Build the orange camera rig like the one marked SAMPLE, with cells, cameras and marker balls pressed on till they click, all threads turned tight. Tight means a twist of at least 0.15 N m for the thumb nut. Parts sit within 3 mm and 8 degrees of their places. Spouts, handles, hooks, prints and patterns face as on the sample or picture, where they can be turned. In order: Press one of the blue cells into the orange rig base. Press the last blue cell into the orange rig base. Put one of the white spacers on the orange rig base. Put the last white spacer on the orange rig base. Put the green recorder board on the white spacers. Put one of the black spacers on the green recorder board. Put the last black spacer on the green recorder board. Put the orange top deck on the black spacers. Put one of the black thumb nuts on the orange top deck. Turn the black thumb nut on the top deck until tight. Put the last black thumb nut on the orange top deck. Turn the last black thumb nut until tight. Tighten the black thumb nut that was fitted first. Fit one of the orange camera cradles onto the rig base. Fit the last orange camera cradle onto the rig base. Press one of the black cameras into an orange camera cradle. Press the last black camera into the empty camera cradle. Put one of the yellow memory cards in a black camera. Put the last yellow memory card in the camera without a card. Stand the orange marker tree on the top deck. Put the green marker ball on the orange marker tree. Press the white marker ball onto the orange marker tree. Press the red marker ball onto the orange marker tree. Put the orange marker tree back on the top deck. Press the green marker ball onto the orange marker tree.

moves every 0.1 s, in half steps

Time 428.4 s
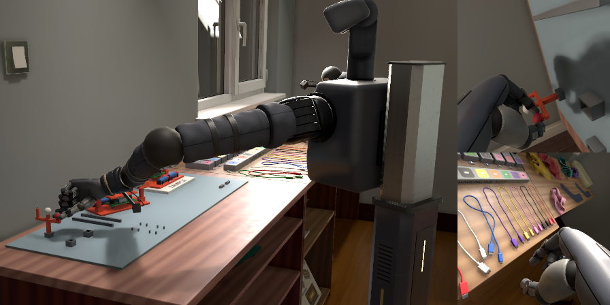C512 R594586798509600502490499600013t515527624i515566626m507544574r490540566l478539560e658564733 L390620603439541432573495432004t515466624i516439625m507455563r490457556l478458551e466563553

L500504500
L500508500
L500510500
L500508500t502492498i501510497
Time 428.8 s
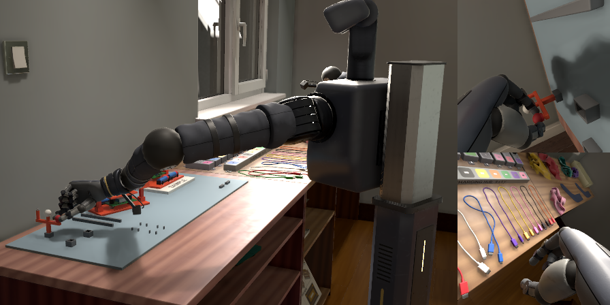C512 R594586798509600502490499600013t515527624i515566626m507544574r490540566l478539560e658564733 L390622603439541432573495432004t515466624i516439625m507455563r490457556l478458551e466564553

L500506500
L500504500
hold
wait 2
Lt501495499i501505499
